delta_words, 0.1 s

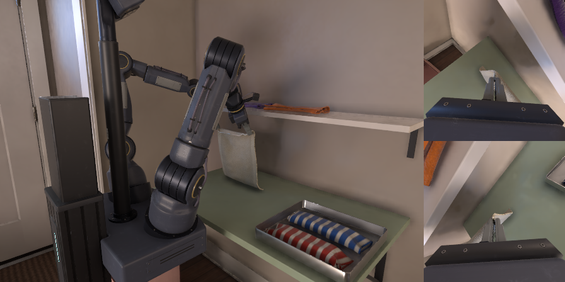R 156 209 1113, 45 81 38, 3 41 -91, 4. L 22 212 1270, 44 81 39, 90 -41 -16, 2. Base. Camera 489, 0 22 98, 100 1 0

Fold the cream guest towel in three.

R right 4 up 27 near 11 tipaway 2 tipright 1 close 3 L right 5 up 27 near 10 tipaway 1 tipright 2 close 1 B500500500
